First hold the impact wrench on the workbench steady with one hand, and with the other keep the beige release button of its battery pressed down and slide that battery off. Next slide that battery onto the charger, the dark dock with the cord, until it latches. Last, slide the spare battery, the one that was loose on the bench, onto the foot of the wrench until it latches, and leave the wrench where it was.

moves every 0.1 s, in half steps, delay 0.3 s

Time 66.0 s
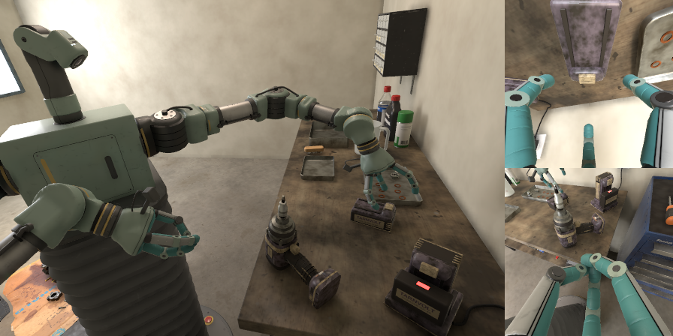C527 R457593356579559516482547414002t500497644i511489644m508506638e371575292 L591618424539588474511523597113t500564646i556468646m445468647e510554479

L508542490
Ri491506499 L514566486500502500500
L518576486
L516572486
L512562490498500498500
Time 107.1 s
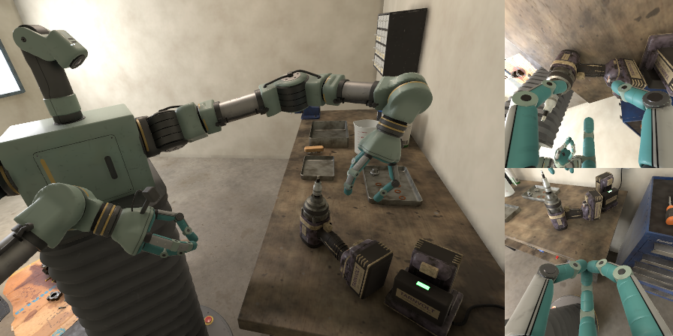C527 R457593356579559516482547414002t500488645i506502645m491502644e371575292 L557593396461592493585533460077t500547647i540477647m460476646e521538441

Rt500515491i482489485m518490486
Rt500508495i490494492m510495493
Rt500502499i497499499m502499499
Rt500498501i502502502m497502502
Rt500498501
hold
Rt500508496i491494494m510495495
Rt500518490i479488483m522489484
Rt500521487i475485478m526487479
Rt500514492i483489486m518491487
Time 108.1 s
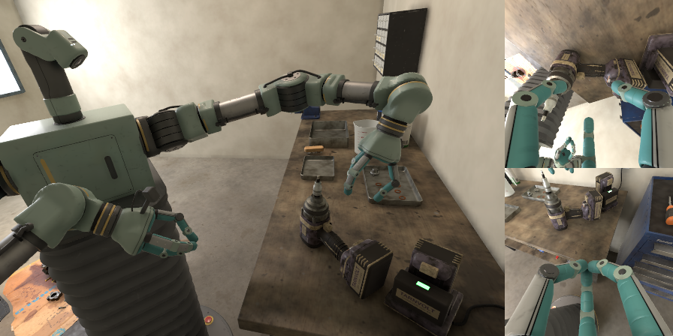C527 R457593356579559516482547414002t500489645i506503645m490502644e371575292 L557593396461592493585533460077t500547647i540477647m460476646e521538441

Rt500507496i491493493m510495494
Rt500500499i499498499m502500499
Rt500498500i503500501m499502501
Rt500498500i502500501
hold
Rt500502500i499499500m501500500
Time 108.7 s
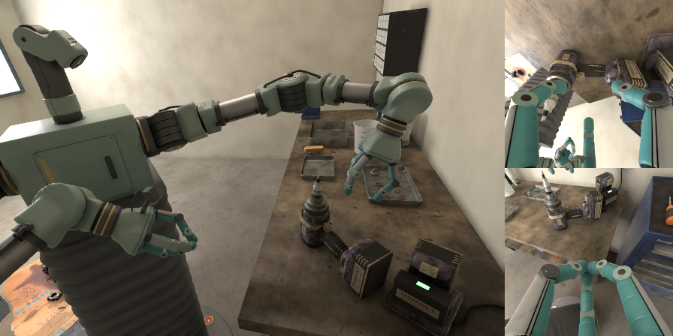C527 R457593356579559516482547414000t500490644i505503644m492501644e371575292 L557593396461592493585533460077t500547647i540477647m460476646e521538441

Rt500496501i504502501m496503501
Rt500485502i516509502m486510502
Rt500478502i523514502m479514502
Rt500482501i520512501
hold
Rt500497500i505503500m496503500
Ri501501500
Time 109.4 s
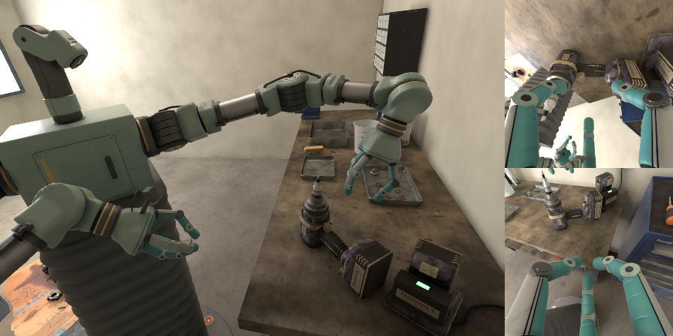C527 R457593356579559516482547414029t500475647i518510646m480510646e371575292 L557593396461592493585533460077t500547647i540477647m460476646e521538441

Rm500501500
hold
Rt500501500m501500500
Ri499499500
Rm501500500
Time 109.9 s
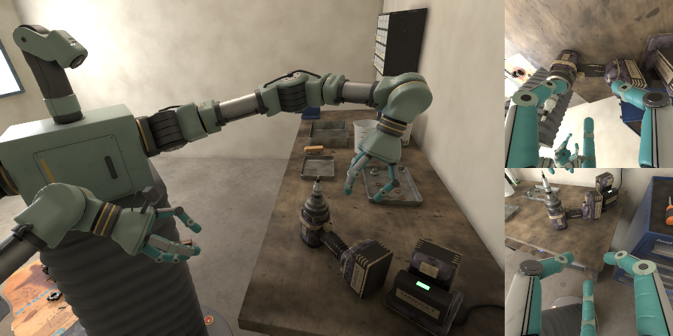C527 R457593356579559516482547414052t500466647i530517647m470516646e371575292 L557593396461592493585533460077t500547647i540477647m460476646e521538441

hold
hold
hold
hold
hold
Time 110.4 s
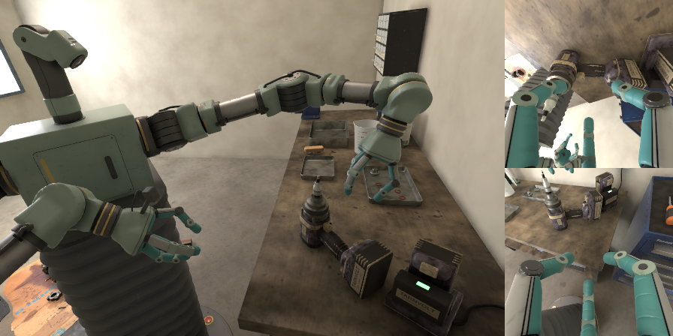C527 R457593356579559516482547414050t500467647i529517647m471516646e371575292 L557593396461592493585533460077t500547647i540477647m460476646e521538441

done
